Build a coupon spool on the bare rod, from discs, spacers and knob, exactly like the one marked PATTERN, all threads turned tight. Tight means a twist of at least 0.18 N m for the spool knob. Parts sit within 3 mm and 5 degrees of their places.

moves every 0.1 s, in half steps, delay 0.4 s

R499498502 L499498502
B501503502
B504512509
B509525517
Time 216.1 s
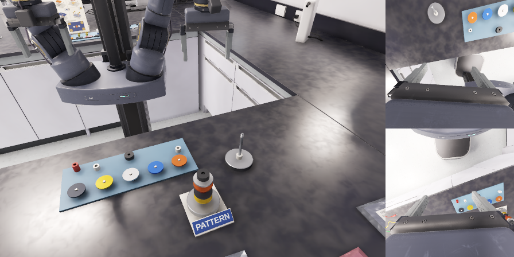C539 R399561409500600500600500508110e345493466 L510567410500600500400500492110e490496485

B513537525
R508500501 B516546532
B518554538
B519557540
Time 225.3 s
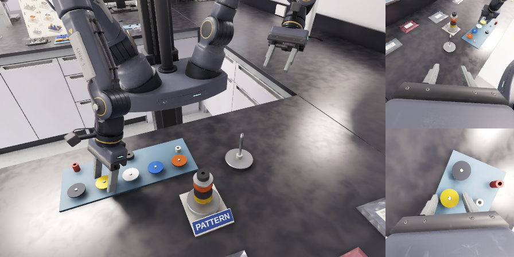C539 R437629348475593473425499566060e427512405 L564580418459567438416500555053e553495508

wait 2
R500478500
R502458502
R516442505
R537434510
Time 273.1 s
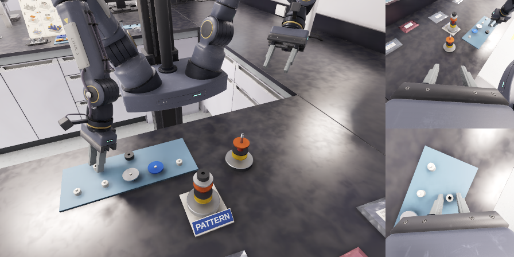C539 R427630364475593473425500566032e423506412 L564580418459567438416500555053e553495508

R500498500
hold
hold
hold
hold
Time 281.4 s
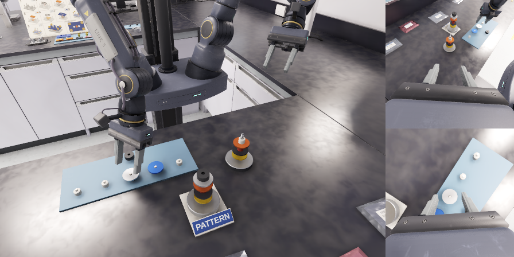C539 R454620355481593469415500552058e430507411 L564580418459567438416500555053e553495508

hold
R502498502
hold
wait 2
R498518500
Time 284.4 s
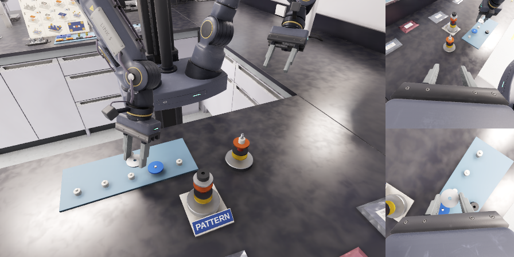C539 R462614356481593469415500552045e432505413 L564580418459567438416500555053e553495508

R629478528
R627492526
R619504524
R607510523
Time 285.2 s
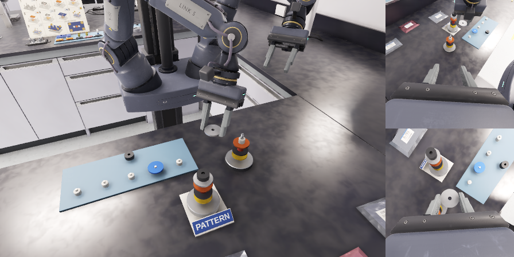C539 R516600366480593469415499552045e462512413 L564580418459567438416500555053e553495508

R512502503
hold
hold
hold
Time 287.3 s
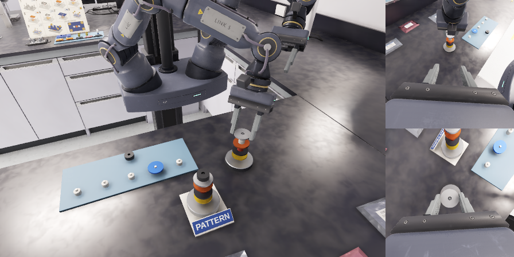C539 R533607370480593469415500552045e477522413 L564580418459567438416500555053e553495508

R496520500500500500510
R498516500
hold
hold
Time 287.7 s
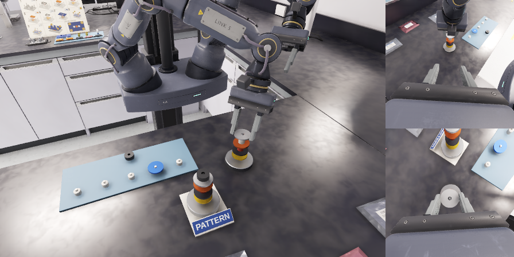C539 R533607370481593469415500552045e477522413 L564580418459567438416500555053e553495508

R496498502
hold
hold
hold
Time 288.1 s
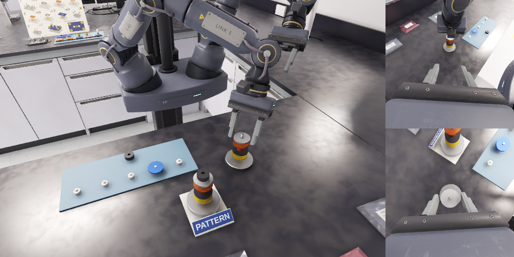C539 R533610370480593469415499552055e477523413 L564580418459567438416500555053e553495508

R498476500500500500503
R492456500
R464448504502500496500
R430454505508500496500
R398472507512500493497
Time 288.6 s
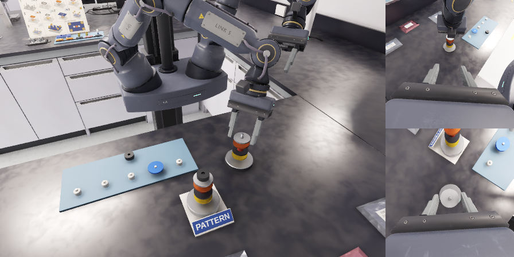C539 R533610370480593469415500552055e477523413 L564580418459567438416500555053e553495508

R382494508514500491495
R374504508514500491500
R374508508514500491500
R374514510516500493500
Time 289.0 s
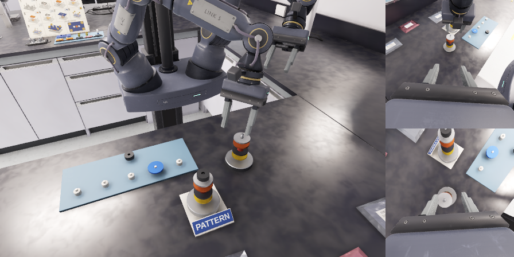C539 R526601370482594471415500552058e468516414 L564580418459567438417500555053e553495508

R378522510516500493495
R382532508514502493500
R388540507512502493500
R396548507512500493500
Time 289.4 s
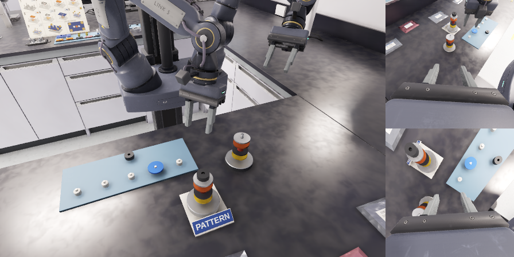C539 R499601372489597480415501552053e444506414 L564580418459567438417500555053e553495508

R398552507512500493496
R404552507510500494500
R416546506508500494500
R438532505506500496500
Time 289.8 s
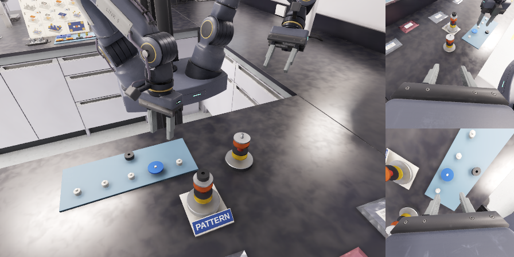C539 R474608373494599490415500552048e427503416 L564580418459567438417500555053e553495508

R458520504504500498500
R480510503502500500500
hold
hold
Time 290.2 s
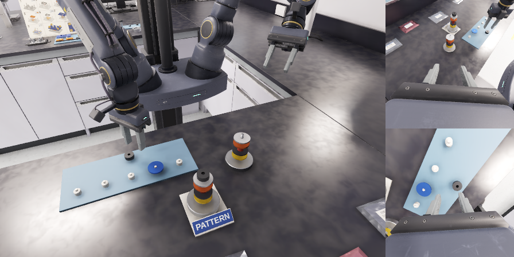C539 R454619374499600498415500552044e416505416 L564580418459567438417500555053e553495508

hold
hold
hold
R502498502
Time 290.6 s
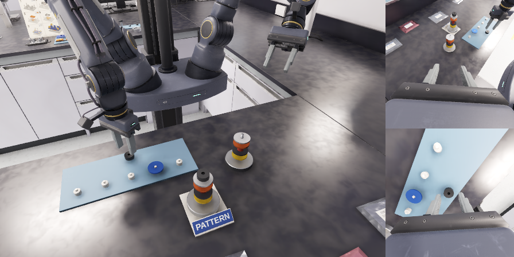C539 R449622375500600500415500552044e414506415 L564580418459567438416500555053e553495508

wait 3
R500502500500494500500
R500508500500488500500
R500510502500484500500
R500512502500484500500
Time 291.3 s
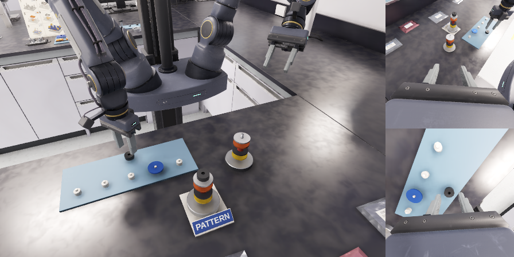C539 R449622375500600500415500552044e414506415 L564580418459567438416500555053e553495508

R500520502500486500500
R500526500500488500500
R500528500
R500526502
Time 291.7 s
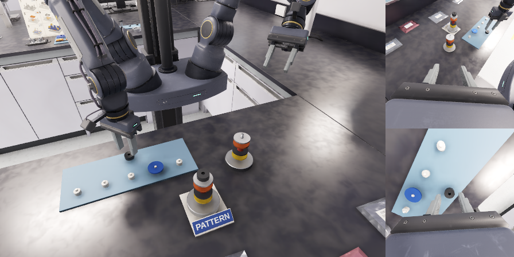C539 R449623375500600500411500546044e414507414 L564580418459567438416500555053e553495508

R500514502
hold
hold
R498498502500500498476
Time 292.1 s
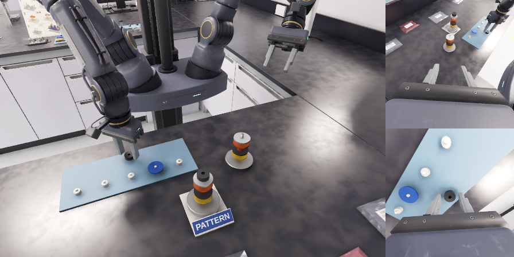C539 R449629374500600500408499538044e415509410 L564580418459567438416500555053e553495508

hold
hold
hold
hold
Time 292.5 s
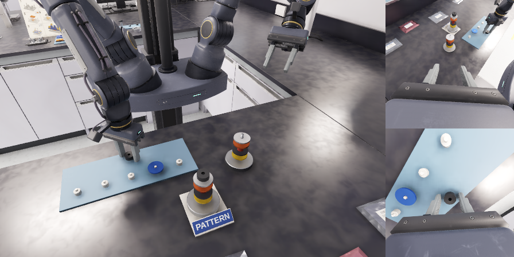C539 R450631375500600500408500538044e415510409 L564580418459567438416500555053e553495508

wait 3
R500480502
R502460502
R514442501500496500500
R534432498500488500500 L498502500
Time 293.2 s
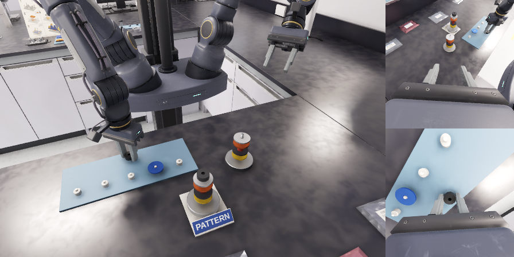C539 R449630375500600500408500538029e415510409 L564580418459567438416500555053e553495508

R570426497500478500500 L492512490
R598428497500470500500 L483526477
R612430497500466500500 L474544459
R616434496500464500500 L465558448
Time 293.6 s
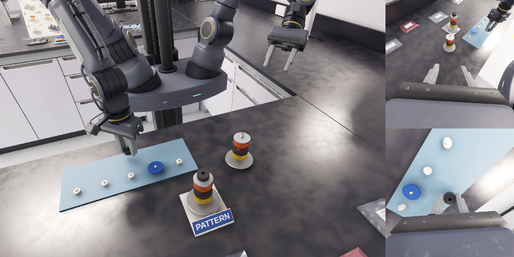C539 R451623375500600500407500537029e414507413 L564580418459567438416500555053e553495508

R616444496500460500500 L461564444
R612458497500458500500 L459566442
R604476497500456500500 L459566442
R602486497500454498500 L459566440
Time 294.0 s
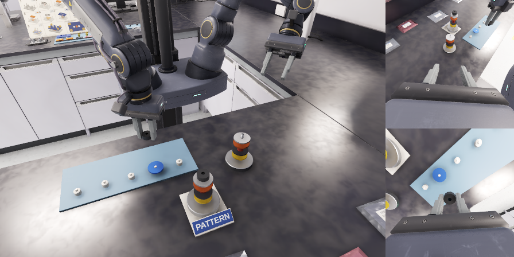C539 R470607374500600500402500517029e419505414 L561586413459567438417500555053e557496502

R602494497500454498500 L459566440
R602500497498454498500 L459566440
R596506495498464500500 L463558444
R594510498500472500500 L463552446
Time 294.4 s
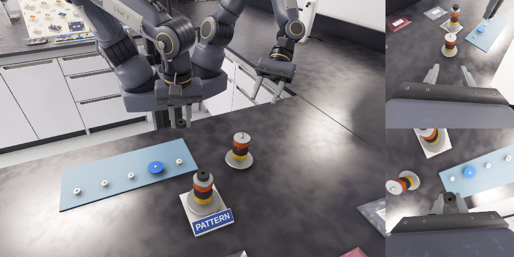C539 R494598372499600501401499486029e431509408 L552601400459567438417500555053e565501485

R582514498500486498500 L464546450
R568516499 L468540453
R550512500 L474530463
R532508498 L481522473
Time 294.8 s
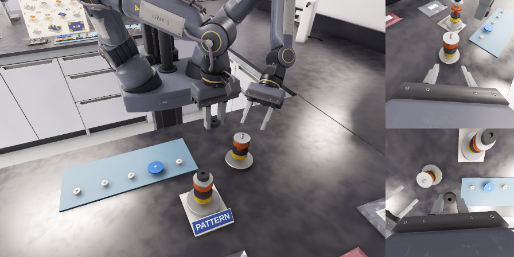C539 R516598371499600500411500455029e447518401 L544615387459567438417500555053e573512469

R514504499 L489510486
hold
hold
hold
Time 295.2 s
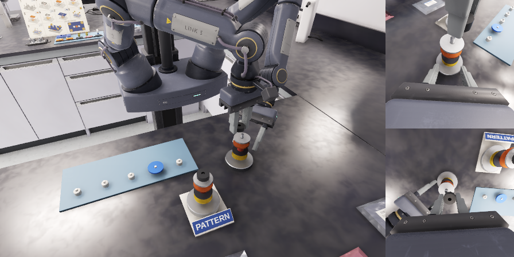C539 R532602371500600500414500450029e461526399 L537624376459567438417500555053e578523458

hold
hold
R498500502
R498504502
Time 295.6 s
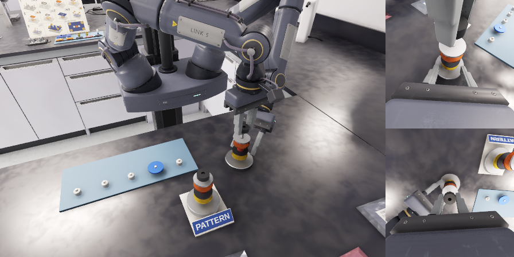C539 R534602371500600500413500450029e463527399 L536626374459567438417500555053e579525457

R498510502
R496512502
R496510502
R498508502
R498510502
R498510502
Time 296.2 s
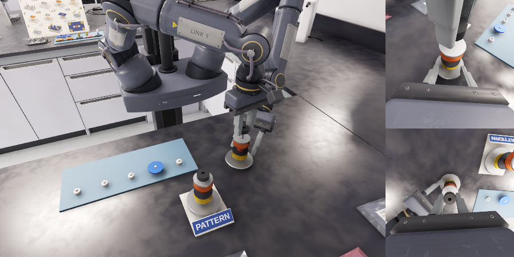C539 R534603371500600500413500450029e463527399 L536626374459567438417500555053e579525457

R498506502
hold
hold
R498502502500544500500 L496504502e498504492
